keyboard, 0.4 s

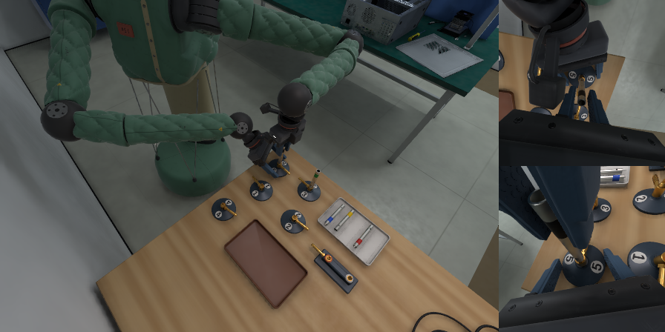R 125 718 499, 68 67 -29, -39 0 -92, 78. L 126 624 499, 0 100 1, 77 0 64, 23. Camera 735, 2 82 57, 100 -2 0

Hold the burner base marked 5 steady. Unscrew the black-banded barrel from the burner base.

R> x9 L> e45
